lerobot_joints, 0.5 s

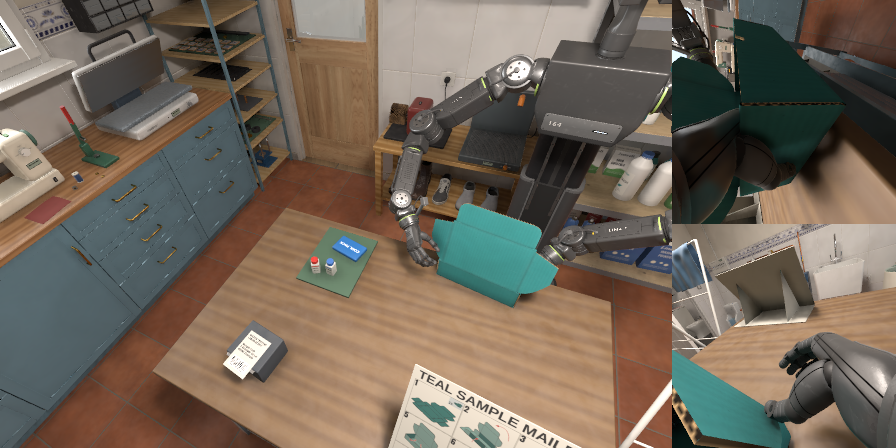R joints 35 51 -55 68 140 -38 -25, 552 -244 961, -8 83 -55, 100 9 0, 42, tips 11 15 104, 17 70 105, 3 70 105, -11 70 102, -23 72 92. L joints 68 25 -124 96 -17 -36 51, 475 13 874, 63 8 -77, -13 99 0, 4, tips 10 -31 103, 18 -46 104, 4 -49 104, -10 -51 102, -23 -51 92. Torso joints 875. Base. Camera 1257 -70 1832, -55 -43 -71, -53 84 -9
{"right_j1.pos": 34.7, "right_j2.pos": 51.0, "right_j3.pos": -55.3, "right_j4.pos": 68.2, "right_j5.pos": 139.8, "right_j6.pos": -37.6, "right_j7.pos": -25.1, "right_grip.pos": 52, "right_thumb_x.pos": 10.6, "right_thumb_y.pos": 14.9, "right_thumb_z.pos": 104.3, "right_index_x.pos": 17.5, "right_index_y.pos": 69.7, "right_index_z.pos": 105.4, "right_middle_x.pos": 3.1, "right_middle_y.pos": 69.8, "right_middle_z.pos": 105.4, "right_ring_x.pos": -10.7, "right_ring_y.pos": 70.1, "right_ring_z.pos": 102.3, "right_little_x.pos": -22.9, "right_little_y.pos": 72.3, "right_little_z.pos": 91.5, "left_j1.pos": 67.6, "left_j2.pos": 24.8, "left_j3.pos": -124.5, "left_j4.pos": 95.8, "left_j5.pos": -17.2, "left_j6.pos": -36.0, "left_j7.pos": 51.5, "left_grip.pos": 5, "left_thumb_x.pos": 10.0, "left_thumb_y.pos": -31.3, "left_thumb_z.pos": 103.1, "left_index_x.pos": 18.5, "left_index_y.pos": -46.4, "left_index_z.pos": 103.8, "left_middle_x.pos": 4.1, "left_middle_y.pos": -49.1, "left_middle_z.pos": 103.8, "left_ring_x.pos": -10.0, "left_ring_y.pos": -51.2, "left_ring_z.pos": 101.6, "left_little_x.pos": -22.7, "left_little_y.pos": -50.8, "left_little_z.pos": 92.2, "t1.pos": 875.2, "forward.pos": 0.0, "left.pos": 0.0, "turn_left.pos": 0.0}

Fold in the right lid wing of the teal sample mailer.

{"right_j1.pos": 33.9, "right_j2.pos": 51.2, "right_j3.pos": -55.1, "right_j4.pos": 69.4, "right_j5.pos": 140.0, "right_j6.pos": -36.7, "right_j7.pos": -24.6, "right_grip.pos": 68, "right_thumb_x.pos": 14.8, "right_thumb_y.pos": 1.9, "right_thumb_z.pos": 103.9, "right_index_x.pos": 17.5, "right_index_y.pos": 69.8, "right_index_z.pos": 105.4, "right_middle_x.pos": 3.2, "right_middle_y.pos": 69.7, "right_middle_z.pos": 105.3, "right_ring_x.pos": -10.6, "right_ring_y.pos": 70.3, "right_ring_z.pos": 102.3, "right_little_x.pos": -22.9, "right_little_y.pos": 72.4, "right_little_z.pos": 91.5, "left_j1.pos": 66.3, "left_j2.pos": 24.4, "left_j3.pos": -124.3, "left_j4.pos": 94.4, "left_j5.pos": -18.0, "left_j6.pos": -36.7, "left_j7.pos": 51.8, "left_grip.pos": 0, "left_thumb_x.pos": 16.2, "left_thumb_y.pos": -58.6, "left_thumb_z.pos": 89.4, "left_index_x.pos": 17.1, "left_index_y.pos": -33.0, "left_index_z.pos": 98.2, "left_middle_x.pos": 4.1, "left_middle_y.pos": -44.0, "left_middle_z.pos": 101.9, "left_ring_x.pos": -9.9, "left_ring_y.pos": -49.1, "left_ring_z.pos": 100.7, "left_little_x.pos": -22.4, "left_little_y.pos": -46.0, "left_little_z.pos": 91.1, "t1.pos": 874.4, "forward.pos": -0.2, "left.pos": 0.1, "turn_left.pos": 0.0}
